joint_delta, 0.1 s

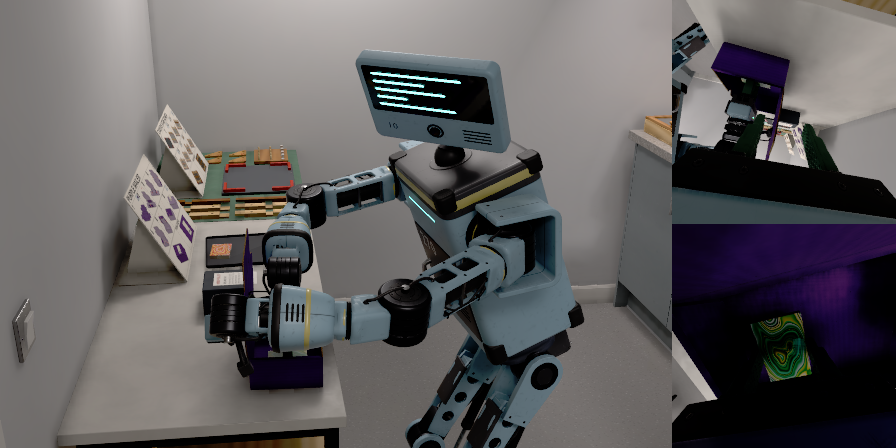R joints 104 -2 -96 72 86 -83 85, 488 73 40, -1 0 -100, -19 -98 0, 59. L joints 104 34 -78 49 131 -90 96, 610 212 185, -16 -76 -63, 98 -18 -2, 52. Torso joints 455. Base. Camera 761 1591 969, -23 -90 -37, -97 25 -1

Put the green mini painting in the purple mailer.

R478501489493480519494492 L499501500501500501500500 B500500500
